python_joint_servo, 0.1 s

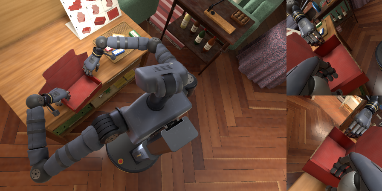R joints 76 10 -83 75 105 -65 -54, 486 104 874, 1 2 -100, -37 93 2, 30, tips 15 24 125, 21 69 125, 4 70 125, -13 69 121, -28 72 109. L joints -13 69 15 118 99 -74 -47, 381 341 886, 1 0 -100, -39 92 0, 27, tips 15 -26 124, 21 -68 125, 4 -69 125, -12 -69 122, -28 -72 109. Torso joints 645. Base. Camera -82 271 1917, 24 -32 -91, -52 -84 16
right.servo_j([1.329, 0.172, -1.457, 1.315, 1.835, -1.140, -0.939])
right.gripper.move(0.030)
right.move_thumb(0.015, 0.024, 0.125)
right.move_index(0.021, 0.069, 0.125)
right.move_middle(0.004, 0.070, 0.125)
right.move_ring(-0.013, 0.069, 0.121)
right.move_little(-0.028, 0.072, 0.109)
left.servo_j([-0.232, 1.206, 0.267, 2.056, 1.726, -1.295, -0.829])
left.gripper.move(0.027)
left.move_thumb(0.015, -0.026, 0.124)
left.move_index(0.021, -0.068, 0.125)
left.move_middle(0.004, -0.069, 0.125)
left.move_ring(-0.012, -0.069, 0.122)
left.move_little(-0.028, -0.072, 0.109)
torso.move(0.645)
base.move(0.000, 0.000, 0.000)

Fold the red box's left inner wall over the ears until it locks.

right.servo_j([1.319, 0.154, -1.475, 1.285, 1.824, -1.145, -0.945])
right.gripper.move(0.039)
right.move_thumb(0.015, 0.025, 0.124)
right.move_middle(0.002, 0.088, 0.131)
right.move_ring(-0.012, 0.069, 0.122)
left.servo_j([-0.208, 1.217, 0.250, 2.041, 1.746, -1.303, -0.837])
left.gripper.move(0.030)
left.move_thumb(0.015, -0.025, 0.125)
left.move_index(0.021, -0.069, 0.125)
left.move_ring(-0.012, -0.070, 0.122)
torso.move(0.644)
